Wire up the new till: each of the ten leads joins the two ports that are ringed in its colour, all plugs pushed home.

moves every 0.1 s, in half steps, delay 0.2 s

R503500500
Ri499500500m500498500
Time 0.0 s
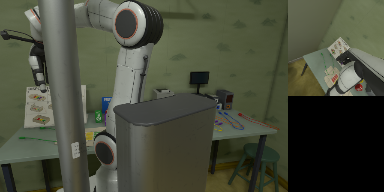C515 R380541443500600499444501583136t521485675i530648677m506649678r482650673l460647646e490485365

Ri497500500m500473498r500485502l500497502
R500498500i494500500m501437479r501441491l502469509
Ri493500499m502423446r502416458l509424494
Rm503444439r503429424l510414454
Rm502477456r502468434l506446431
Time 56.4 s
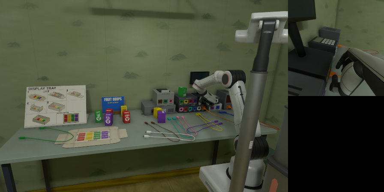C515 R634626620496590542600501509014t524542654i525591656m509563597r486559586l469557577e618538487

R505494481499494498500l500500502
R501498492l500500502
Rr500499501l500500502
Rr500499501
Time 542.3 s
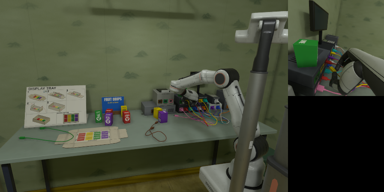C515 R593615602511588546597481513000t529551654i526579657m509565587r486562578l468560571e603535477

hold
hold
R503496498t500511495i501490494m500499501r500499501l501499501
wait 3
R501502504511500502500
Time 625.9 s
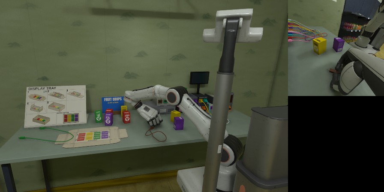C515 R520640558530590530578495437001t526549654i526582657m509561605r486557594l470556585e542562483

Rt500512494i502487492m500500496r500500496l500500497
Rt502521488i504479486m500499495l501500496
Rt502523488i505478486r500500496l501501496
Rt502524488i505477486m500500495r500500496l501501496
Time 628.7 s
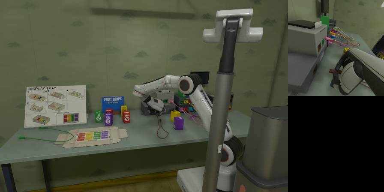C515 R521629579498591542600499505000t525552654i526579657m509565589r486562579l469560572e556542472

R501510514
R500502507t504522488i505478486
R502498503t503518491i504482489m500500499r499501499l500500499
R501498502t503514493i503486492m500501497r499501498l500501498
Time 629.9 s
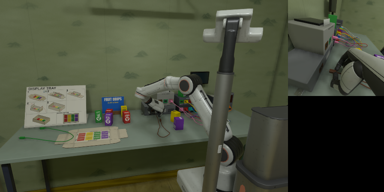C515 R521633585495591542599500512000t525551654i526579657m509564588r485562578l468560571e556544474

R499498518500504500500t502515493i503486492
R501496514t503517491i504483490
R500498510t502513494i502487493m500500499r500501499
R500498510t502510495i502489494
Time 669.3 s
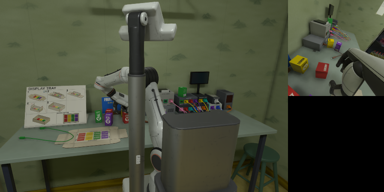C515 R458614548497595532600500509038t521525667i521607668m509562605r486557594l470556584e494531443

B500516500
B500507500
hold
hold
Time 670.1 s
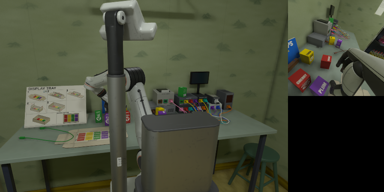C515 R446614545497595532600500509038t521525667i521607668m509562605r486557594l470556584e481531441

R435496467503480500500t502511489i502489490
R423496461503476500500t502510493i502490495
R416496459504472502500t501507498
R413494458504472502500i501495500
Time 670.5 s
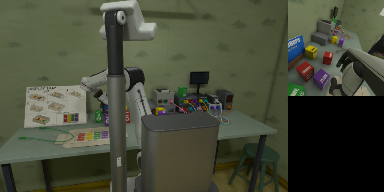C515 R437613541494595532598500518025t523534656i523599657m509562605r486557594l470556584e480531438

R413494458502472503500t500503500i500495500
R413494458502472503500t500502500
R416494459502470503500
R414496460502470503500t500503500
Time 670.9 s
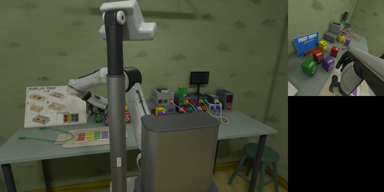C515 R420613534489594533593499536015t524540654i525592657m509562605r486557594l470556584e477530434

R413500461502468503500t501502499i501496498m500500499r500500499l501500499
R411504465501466504500t501500500i500499500m499500500r499500500l501500500
R410506468501464504500t501501499i501497499
R411508469501464504500t500500501i500502501m500500501r500500501
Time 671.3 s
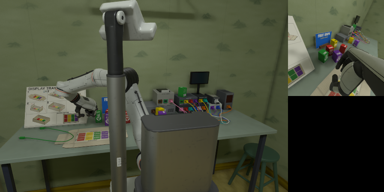C515 R398613524480593531582499558010t524544654i525589656m509562605r486557594l470556584e474531430

R411508469501462504500
R413508471501462504500
R411510472501464504500
R411508472501464504500
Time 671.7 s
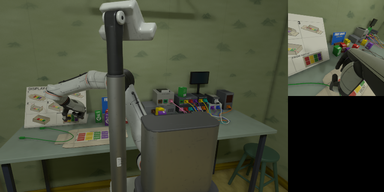C515 R377615517471593525564499577010t525544655i525589657m509562605r486557594l470556585e470532429

R410508471501462504500
R410508471501462504500
R411510472501462504500
R411508472501464504500
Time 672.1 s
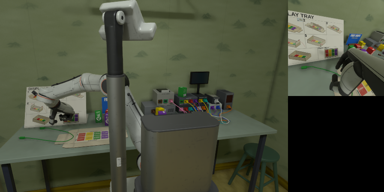C515 R357617510465592516541500591010t525544655i525589657m509562605r486557594l470556585e464535429

R411514475502466506500
R411524475504470505500
R417532477504476505500
R425536477505482504500
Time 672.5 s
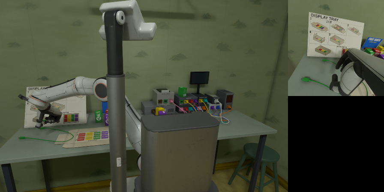C515 R337620503460592506515499599011t525544655i525589657m509562605r486557594l470556585e457540430

R438534482504486502500
R446530486504488502500
R461520492502492503500
R474514495502494503500
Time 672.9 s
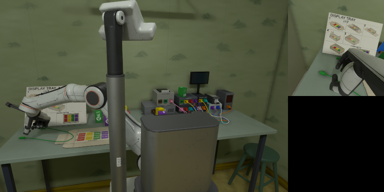C515 R320628497460591503500497600010t525544655i525589657m509562605r486557594l470556585e447548431

R488506497
hold
hold
hold
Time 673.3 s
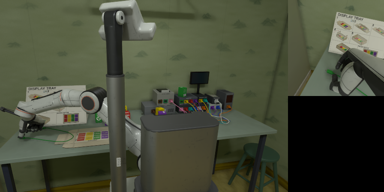C515 R313632496459591502495495600010t525544655i525589657m509562605r486557594l470556585e443553431

hold
hold
hold
R503496500
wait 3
R490506507500504500500
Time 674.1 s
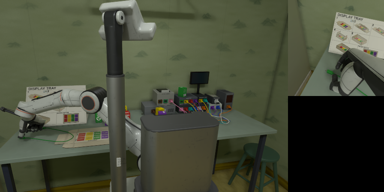C515 R313632496458591503495495600010t525544655i525589657m509562605r486557594l470556585e443552431

R480516513500508500500
R478530511500508500500
R486534505
R496532501501502502500
R500524500
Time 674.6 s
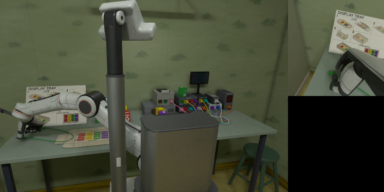C515 R310636498459591504499495600010t525544655i525589657m509562605r486557594l470556585e438558433

R502512499
hold
hold
Rt499502501i500497500
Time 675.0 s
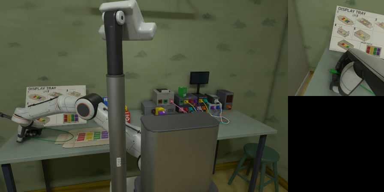C515 R309641498458591505500495600010t525544654i525589657m509562605r486557594l470556585e437560433

R503504500t499505501i500495500
Ri500495500
R503506500t499503500i500495500
Rt499502500i500495500
Rt499502500i501494499
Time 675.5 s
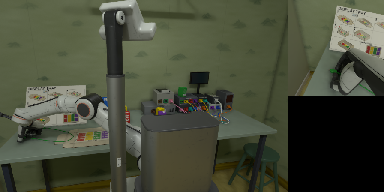C515 R309641498458591505500495600004t525548655i525585657m509562605r486557594l470556585e437560433

Rt499502501i501494500
Rt499502499i501496498r500501499
Rt500512494i502487492m500500496r500501497l500500497
Rt502521489i504480486m500499495r500500496l500500496
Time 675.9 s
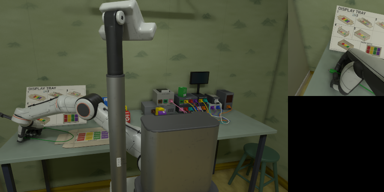C515 R309641498458591505500495600000t525550654i526580658m509562605r486557594l470556585e437560433

Rt502523488i505478486r500500496l501500496
Rt502525488i505477486m500500495r500500496l501501496
Ri505476485m500500495r500500496l501501496
Rr500500496
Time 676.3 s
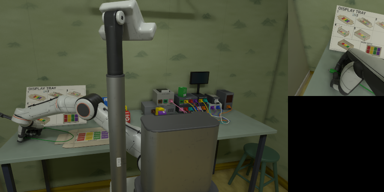C515 R309641498458591505500495600000t526551653i526579656m509561601r486557590l470556580e437561433

Rm500500496r499501496l500501497
Rm500500496r499501496l500501497
hold
Rm500501496r500501497l500501497
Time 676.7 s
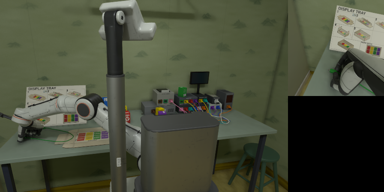C515 R309641498458591505500495600000t525551654i526579657m509561595r486557584l470557576e437561433

hold
hold
R503500500t503524487m500502498r500502498l500501499
R504494502
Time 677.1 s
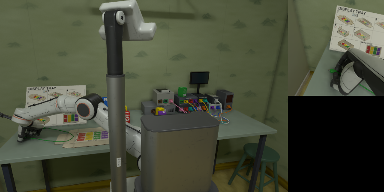C515 R309641498458591505500495600000t525551654i526579657m509562590r486558581l469559573e437561433

R506484501500502503500
R507472500499502506500t503523488i505478486r499502499
R510460500499502508500t502519491i504481489m500501499r499502498l500501499
R513454500500504510500t501515493i503485492m500501497r499502497l500501498
R514444502500506513500t500511495i502489494m500501498
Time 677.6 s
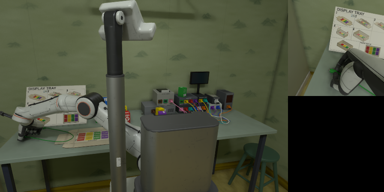C515 R309638498457590505501495600000t526551654i526579657m509564589r486560579l469560572e438559433

R516438501498506514500t501511495m500499500r500501500l501499500
R520428503498506514500m500499502r500500501l501499501
R521420501499506516500
R524410502500508520500
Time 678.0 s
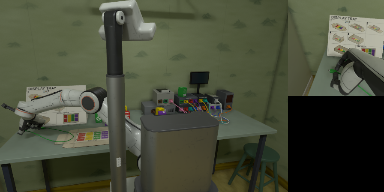C515 R311627499449586506505496600000t525551654i526580657m509565586r485562577l468561570e443552431

R527402502501510522500
R528396504501510522500
R528394504503510523500t502512494i503487493m500500501r500500501l501500501
R530392503503512523500t502515493i503485492
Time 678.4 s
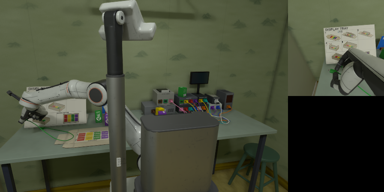C515 R315608500437577509512497599000t525551654i526580657m509564588r486562578l468560571e453542429

R531392501503512523500t501512494i502487493
R530392503504510522500t502515493i502485491
R529392505504510522500t503517491i504483490
R529394505506510521500t503520490i504480488
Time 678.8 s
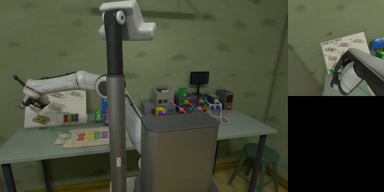C515 R321584501426565516520499598000t525551654i526580657m509564589r486561579l469560572e463535426

R531394504506508521500t502517492i502483490
R531394501506508521500t501514493i496486491m500500499r499500499
R531392504506508521500t502510495i499489494l500500499
R530392503505508519500t503512494i501488493
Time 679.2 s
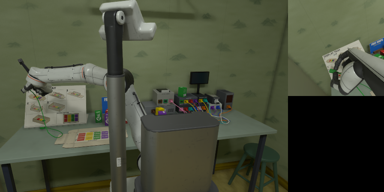C515 R325563503419553523527499596000t526552654i531579657m509564589r486561579l469560572e471530423

R531392504506508518500
R532396503506506518500t502511495i502489494l501500500
R534392505507506520500
R535394503506506518500m500500501
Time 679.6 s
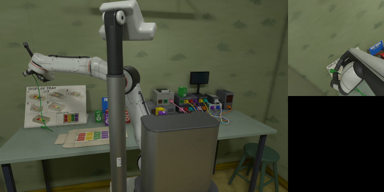C515 R331539504413540530532500595000t525551654i527579657m509564588r485561579l468560571e477528421

R534396502507506515500t502513494i502488493
R535396503507506515500t502511495i501489494
R537394502507506515500
R540396503505508514500
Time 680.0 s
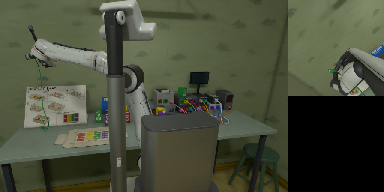C515 R339513505410526536537500593000t525551654i527579657m509564589r485561579l468560571e481527420

R543400500507508512500
R548406501507510512500t502513494i502488494l501500501
R556414500506512511500t502512494i502489494
R561424501504512509500t502513494i502488494
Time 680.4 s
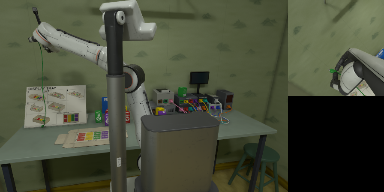C515 R346490506410516541542499591000t526551654i526579657m509564589r485561579l468560571e482526420

R570430502503514508500i502489494
R575440503502518506500t502511495
R580448502504520505500t502514494i502487493
R585456503504522505500t502517492i503485491
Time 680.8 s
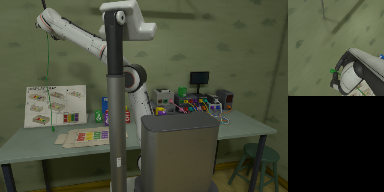C515 R359473507414509550550500587000t526551654i526579657m509564589r485561579l469560572e484526419

R592464505502524503500t503519490i504482489
R598474506501526502500t503521489i504480488
R600482507500528503500t504524487i505478486
R607490509498530501500t504525486i505477485
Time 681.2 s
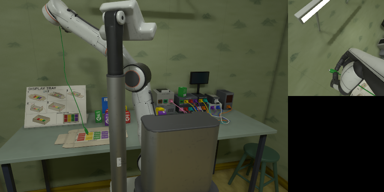C515 R378463509422505563563499578000t525551654i526579657m509564589r485561579l469560572e488524417

R608496510499530498500
R608498510499532498500
R610498512498534501500
R607500512497532500500
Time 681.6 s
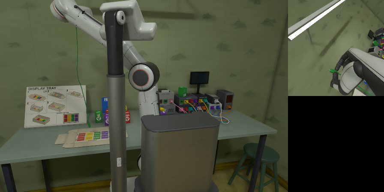C515 R401460511436504577577500564000t526551654i526579657m509564589r485561579l469560572e497523415

R608500513497532500500
R609500515499534498500
R609500515497534500500
R608500516497534500500
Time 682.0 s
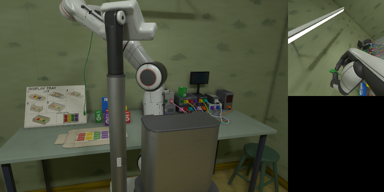C515 R422460514453505588588500548000t526551654i526579657m509564589r485561579l469560572e503523413

R609500518497532500500
R607502519497530500500
R607502519497530500500
R609500518497528500500
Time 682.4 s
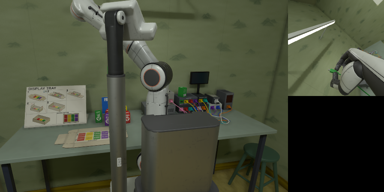C515 R447459518474506596597500526000t526551654i526579657m509564589r485561579l469560572e507522411

R610500519497526500500
R610500519497526500500
R609502520496524501500
R609502520496524501500
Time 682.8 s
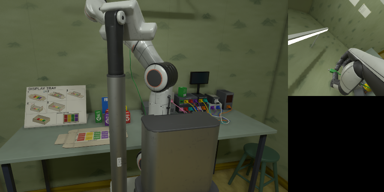C515 R474459522495507600600500505000t526551654i526579657m509564589r485561579l469560572e511523408

R611500521497522500500
R611500521497520500500
R611500521496518501500
R609502520496518501500
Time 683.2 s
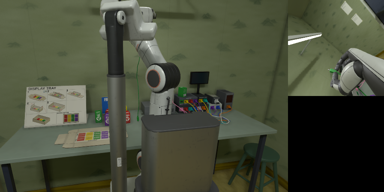C515 R495459526509509599600500491000t526551654i526579657m509564589r485561579l469560572e512523405

R609502520497518500500
R603502520497518500500
R595500519497516500500
R583500517497514500500
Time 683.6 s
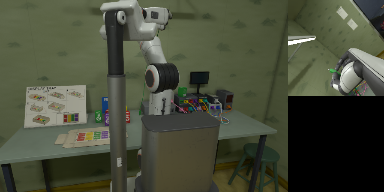C515 R522460532522511597597500478000t526551654i526579657m509564589r485561579l469560572e510523404

R575500516498514501500
R565502513498512501500
R557502512497510500500
R549500508499508498500
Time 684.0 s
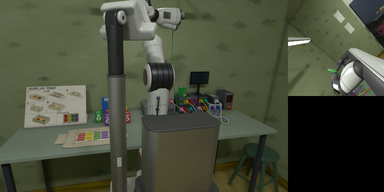C515 R542460535531513594595500468000t526551654i526579657m509564589r485561579l469560572e507523407

R540502510500508500500
R530502507
R519502505498504501500
R511500502t504521488i504480488m500500499
